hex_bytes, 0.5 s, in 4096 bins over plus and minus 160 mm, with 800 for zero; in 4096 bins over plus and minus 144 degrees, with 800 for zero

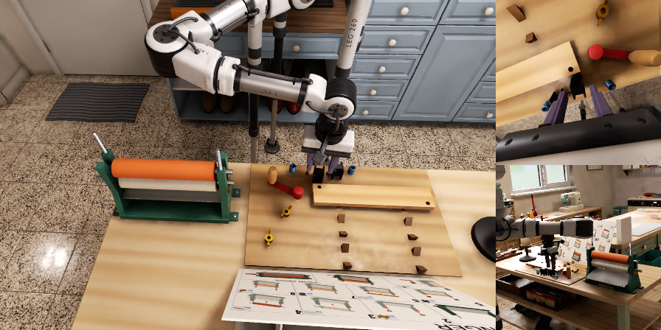R 170 641 471, 0 100 0, -98 0 19, 43. Base. Camera 707, -2 80 60, 100 2 0

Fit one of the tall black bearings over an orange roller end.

8048008BB800800803D98800800800
